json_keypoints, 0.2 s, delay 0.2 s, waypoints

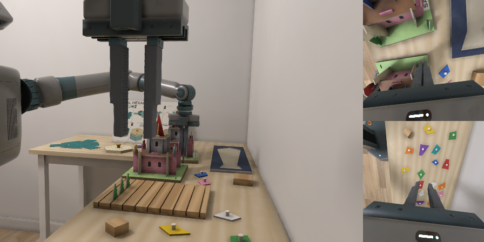R 561 -458 288, 0 0 -100, 96 -27 0, 30. L 685 349 75, 0 0 -100, 98 -21 0, 2. Base. Camera 600 -832 340, 6 99 -11, 100 -6 3
{"right": {"points": [560.9, -457.3, 408.3, 536.7, -450.9, 288.3, 584.9, -464.4, 288.3]}, "left": {"points": [685.3, 349.3, 194.6, 696.0, 346.5, 74.6, 674.8, 351.1, 74.6]}, "base": [0.0, 0.0, 0.000]}

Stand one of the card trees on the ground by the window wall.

{"right": {"points": [561.2, -457.9, 408.4, 536.9, -451.4, 288.4, 585.2, -464.9, 288.4]}, "left": {"points": [685.4, 349.2, 186.6, 695.2, 346.7, 66.6, 675.6, 351.0, 66.6]}, "base": [0.3, 0.4, 0.000]}
